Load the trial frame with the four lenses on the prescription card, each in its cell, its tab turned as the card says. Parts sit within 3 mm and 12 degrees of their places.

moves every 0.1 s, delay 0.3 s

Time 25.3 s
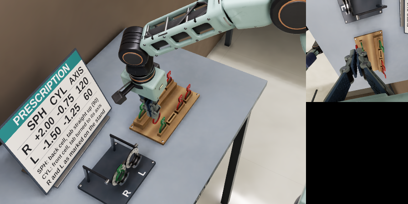C547 R489713429514596522415500552002e552603392

R476510454508499495500
R476514455507499496500
R477516461506500497500
R479517468504500497500
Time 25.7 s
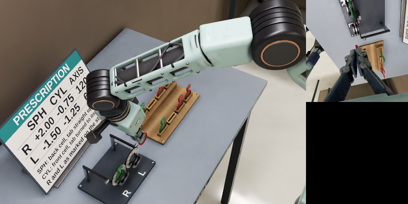C547 R478715409522591535415501552002e541615380

R482517477503500498500
R488514487
R493510495
hold
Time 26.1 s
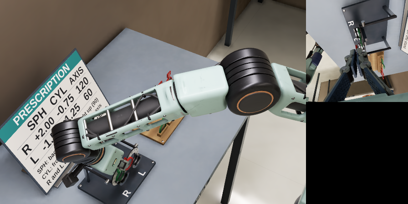C547 R469722393527587542415501552002e531632371

hold
hold
hold
R500502502
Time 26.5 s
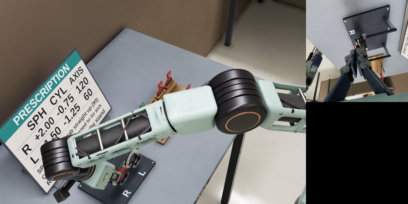C547 R466726391527586543415500552002e530635371

R500503503
R500504503
R500503503
R500504502
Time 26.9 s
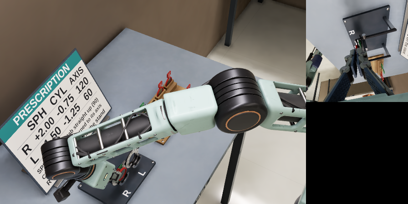C547 R466726392527586543415500552002e530635371

R500504501
R500505500
R500505500
R500504500
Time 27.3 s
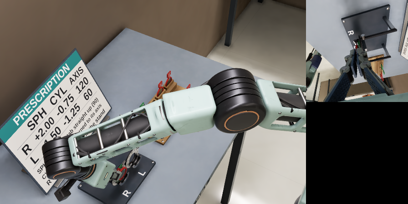C547 R466728393527586543415501552002e529636371

R500504500
R500505499
R500505500
R500505500
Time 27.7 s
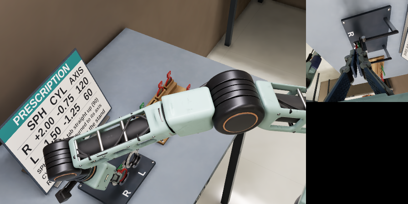C547 R466729393527586543415500552002e529636371

R500504500
R500503500
hold
hold
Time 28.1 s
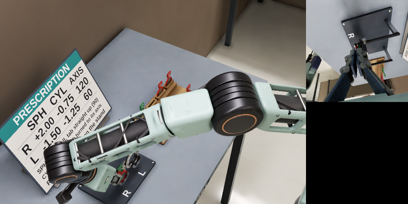C547 R466732393527586543415500552002e528638371

R500501500499500500510
R500500500499500500506
hold
hold
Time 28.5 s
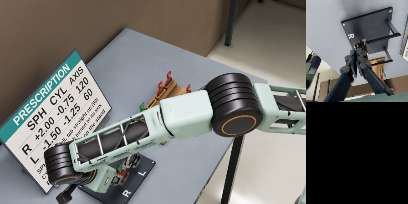C547 R466732392527586543415500552003e528638371

hold
hold
hold
R499494497
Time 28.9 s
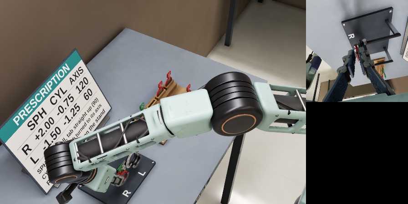C547 R466732392527587542415501552012e528637371

R497487496
R498481500500500501500
R501479510499500501508
R506480527497500502500
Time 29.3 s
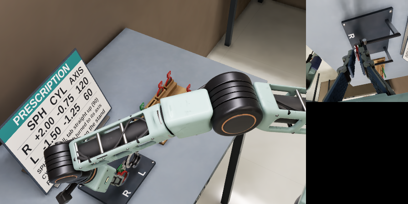C547 R466730392527587542415501552012e529637371

R511485540495500503500
R515490548494500503500
R516493549494500504500
R517495550494500504500e518474527
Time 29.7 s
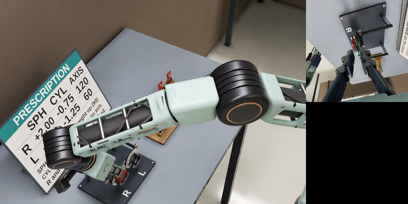C547 R467722399524588540415500552020e533626377

R517497550493500504500e517478528
R516499548492500504500
R516500549492500505500
R517501549493500505500
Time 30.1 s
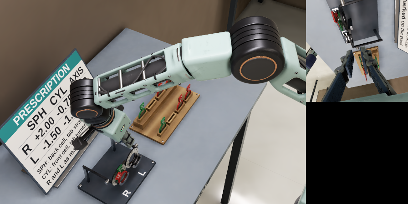C547 R474719421519593531414500552020e540615390

R517502549493500505500
R516503548492500505500
R517504550492500505500
R517505549493500504500
